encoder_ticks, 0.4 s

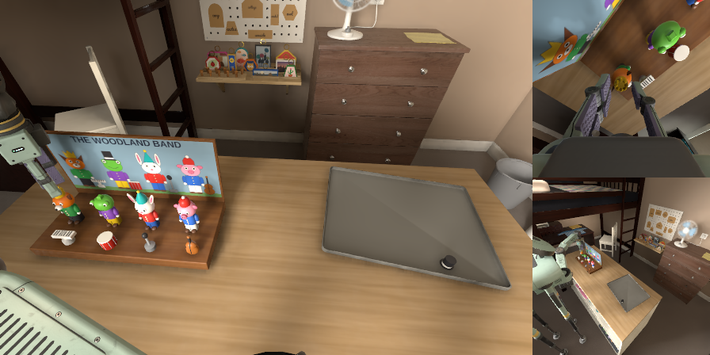R joints -79 105 89 50 79 100 -106, 620 534 948, 0 0 -100, -72 -69 0, 35. Torso joints 614. Base. Head 5 42. Camera 239 7 1351, 74 6 -67, 9 -100 0
1145,3239,3062,2616,2947,3185,846,35,614,0,0,2048,2104,2526

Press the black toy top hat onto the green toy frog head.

1085,3269,3022,2786,2911,3197,821,38,614,0,0,2048,2105,2526
